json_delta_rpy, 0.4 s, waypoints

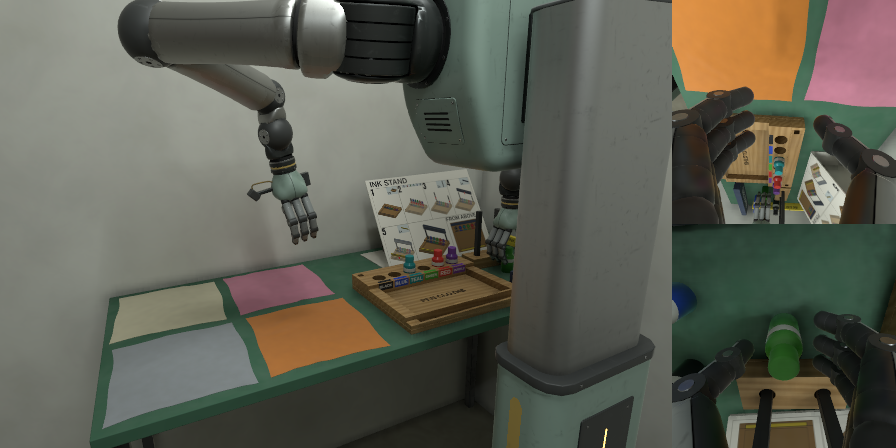R 390 -412 53, 0 0 -100, 0 100 0, 54, tips 0 -37 145, 23 35 146, 0 35 146, -23 35 146. L 445 224 214, 0 -17 -98, 100 -2 0, 54, tips 0 37 145, 23 -35 147, 0 -35 146, -23 -35 146. Base. Camera -478 554 490, 88 -41 -26, -43 -90 -3

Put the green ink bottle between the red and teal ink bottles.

{"right": {"position": {"x": 1.4, "y": -1.0, "z": -1.1}, "grip": 0.36, "thumb": {"thumb_x": 0.0, "thumb_y": 5.0, "thumb_z": 0.0}, "index": {"index_x": 0.0, "index_y": -5.0, "index_z": 0.0}, "middle": {"middle_x": 0.0, "middle_y": -5.0, "middle_z": 0.0}, "ring": {"ring_x": 0.0, "ring_y": -5.0, "ring_z": 0.0}}, "left": {"position": {"x": -0.1, "y": 0.0, "z": 0.1}, "grip": 0.42, "thumb": {"thumb_x": 0.0, "thumb_y": -0.4, "thumb_z": 0.0}, "index": {"index_x": 0.0, "index_y": 0.1, "index_z": -0.3}, "middle": {"middle_x": 0.0, "middle_y": 0.4, "middle_z": 0.0}, "ring": {"ring_x": 0.0, "ring_y": 0.1, "ring_z": 0.1}}, "base": {"forward": -0.1, "left": 0.1, "turn_left": 0.0}}
